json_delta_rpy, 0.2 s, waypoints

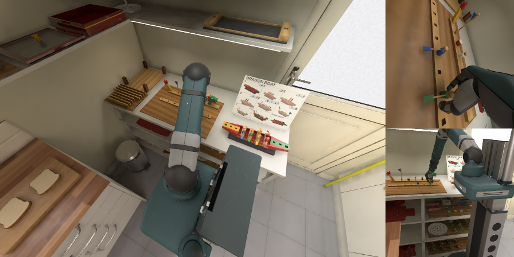R 217 -579 867, -29 -5 -96, 62 -77 -14, 18, tips 15 24 124, 16 70 126, 6 44 74. Base. Head -65 55. Camera -29 107 1671, 24 -52 -82, -91 -42 0

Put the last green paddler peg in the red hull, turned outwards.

{"arm": {"position": {"x": 0.0, "y": 0.0, "z": 0.5}, "rotation": {"roll": 0.0, "pitch": -0.1, "yaw": 0.1}, "grip": 0.17, "thumb": {"thumb_x": 0.1, "thumb_y": 2.5, "thumb_z": 0.0}, "index": {"index_x": 0.0, "index_y": -2.9, "index_z": 0.0}, "middle": {"middle_x": 0.0, "middle_y": 0.0, "middle_z": 0.1}}, "base": {"forward": 0.1, "left": 0.0, "turn_left": 0.0}}
